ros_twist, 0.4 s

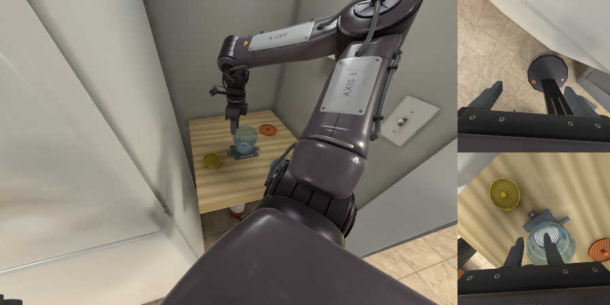R 383 -508 152, 0 -1 -100, 32 -95 0, 34. L 321 146 269, 0 0 -100, -18 -98 0, 110. Base. Head -54 45. Camera 100 -68 529, 41 -58 -70, -81 -58 0

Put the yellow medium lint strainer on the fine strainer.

right_twist: {linear: {x: 0.100, y: 0.167, z: -0.068}, angular: {x: 0.01, y: -0.01, z: 0.00}}
right_gripper: {position: 0.034}
left_twist: {linear: {x: 0.002, y: 0.000, z: 0.000}, angular: {x: 0.00, y: 0.00, z: 0.00}}
left_gripper: {position: 0.110}
cmd_vel: {linear: {x: 0.000, y: 0.000}, angular: {z: 0.000}}
head: {pan: 0.00, tilt: 0.00}
